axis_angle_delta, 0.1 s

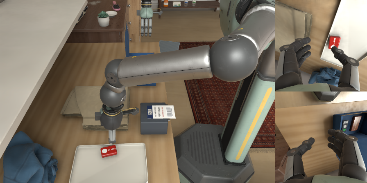R 497 -287 147, -2 26 -97, -9 96 26, 36, tips 0 -28 145, 23 27 147, 0 26 147, -23 26 147. L 565 451 85, 18 -20 -96, -30 92 -25, 59, tips 0 39 145, 23 -37 146, 0 -37 146, -23 -37 146. Base. Camera 387 973 721, 10 -76 -64, -99 -12 -1

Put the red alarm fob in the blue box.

right position: 0.1 0.0 0.0; gripper: 3.7; thumb: 0.0 0.0 0.0; index: 0.0 -0.1 0.0; middle: 0.0 0.0 0.0; ring: 0.0 0.0 0.0
left position: -0.1 0.1 -1.2; rotation: -0.99 -0.14 -0.08 6.1; gripper: 5.5; thumb: 0.0 -0.4 0.0; index: 0.0 0.2 0.1; middle: 0.0 0.2 0.0; ring: 0.0 0.2 0.0
base: 0.0 0.0 0.0
